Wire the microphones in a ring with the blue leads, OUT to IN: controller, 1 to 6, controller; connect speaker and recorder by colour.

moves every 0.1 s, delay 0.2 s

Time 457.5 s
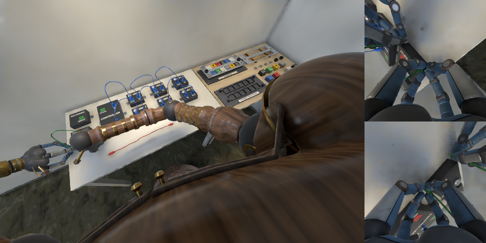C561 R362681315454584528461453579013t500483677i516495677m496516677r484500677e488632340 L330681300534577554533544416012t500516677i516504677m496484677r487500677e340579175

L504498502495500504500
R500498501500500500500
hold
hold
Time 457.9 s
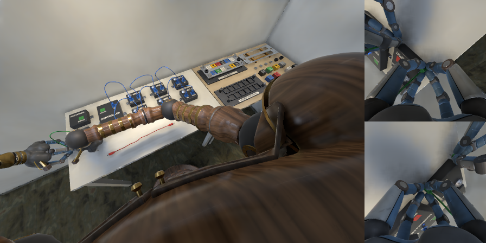C561 R361681314457586527460454579013t500483677i516495677m496516677r484500677e486630339 L331680300527586543529535411013t500516677i516504678m496483677r486500677e335564184

hold
hold
hold
hold
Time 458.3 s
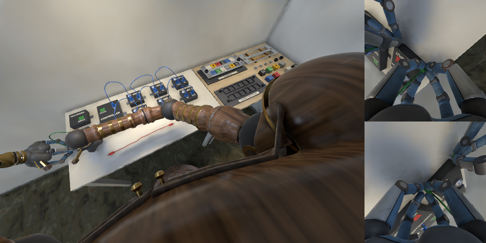C561 R362681315457586527460455579013t500483677i516495677m496516677r484500677e486630340 L331680301527587542529535411013t500516677i517504678m496483678r486500677e335564185

L501499500
hold
hold
hold
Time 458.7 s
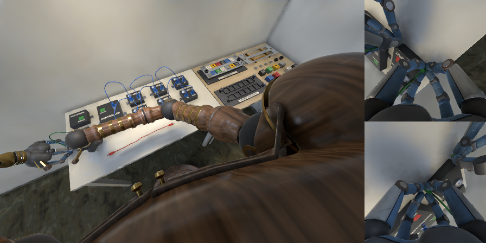C561 R361681314457586527459455579013t500483677i516495678m496516677r484500677e486630339 L331680301527587542529535411013t500516677i517503678m496483678r486500677e335564185

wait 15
R505492501500499500500t500501500i497505499m504498500r501500500 L502493498500501500500t500499500i496497498m503504498r501500499
R509484502500496500500t500502499i495505498m504497499r503500499 L502485497499502500500t500498499i495497497m503505497r503500498
R515473504499492499500m503495498e503498506 L505473499499505500500m503506497e500486500
R521463506499487498500t500502499i494504497e514488523 L510463502500509500500t500498499e500482502
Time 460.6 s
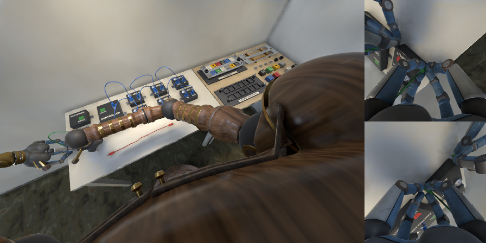C561 R363679315457586527458455579014t500484677i517496678m497517678r484500677e487630340 L332679300527587542528535410013t500515677i517503678m497483678r487500676e335564184

R524455511499483499500r501500499e518479534 L516455506500512500500e499481505
R524450515499480499500e520477534 L520451510500514499500e499482509
R522449515499479499500e518477530 L521449513500514499500e498483512
R519447515499479499500e516474527 L520448513500514499500e498484512
